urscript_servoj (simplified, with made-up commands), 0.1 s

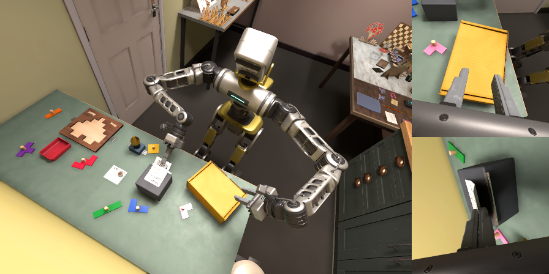R joints 77 40 -81 119 -151 75 -17, 532 -92 116, 81 14 -57, -56 -10 -82, 0. L joints 103 58 -95 75 -41 89 -80, 480 257 196, -9 -70 -71, -99 15 -3, 36. Torso joints 363. Base. Camera 799 219 875, -53 -26 -81, -59 80 12
right: servoj([1.3393, 0.6980, -1.4208, 2.0794, -2.6306, 1.3129, -0.2987])
right: rq_move(255)
left: servoj([1.8017, 1.0170, -1.6640, 1.3079, -0.7119, 1.5477, -1.3975])
left: rq_move(172)
set_torso([0.363])
set_base([0.000, 0.000, 0.0000])

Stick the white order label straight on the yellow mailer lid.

right: servoj([1.3940, 0.7063, -1.3783, 2.1223, -2.5504, 1.3727, -0.3159])
left: servoj([1.8018, 1.0175, -1.6639, 1.3089, -0.7121, 1.5472, -1.3973])
set_base([0.000, 0.000, -0.0002])
